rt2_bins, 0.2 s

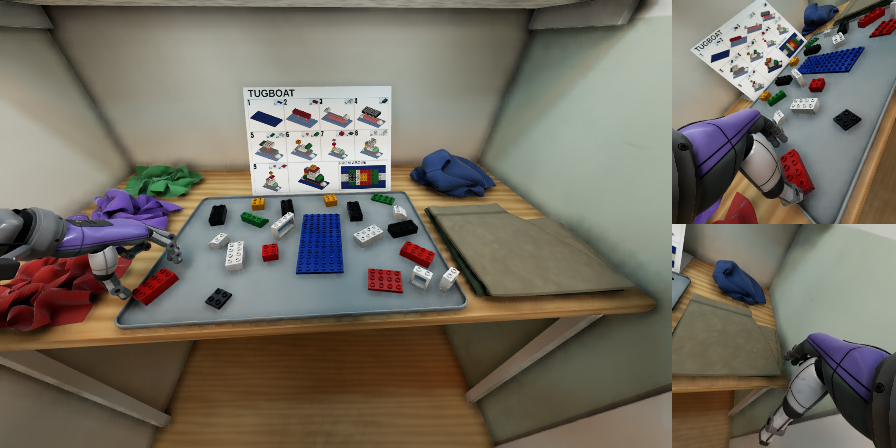R 513 -335 165, 0 0 -100, 99 -14 0, 96, tips 15 -12 123, 21 106 124, 4 106 125, -13 107 122. L 325 430 46, 1 0 -100, -100 9 -1, 71, tips 15 -3 125, 24 -90 126, 6 -90 125, -10 -40 66. Base. Head 21 39. Camera 205 30 368, 72 27 -63, 35 -94 0

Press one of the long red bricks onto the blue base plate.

0 128 128 128 128 128 128 0 128 128 128 128 128 128 128 128 128 128 128 128 127 129 115 128 130 127 67 128 128 128 128 128 128 128 128 128 128 128 128 128 128 128 128 128
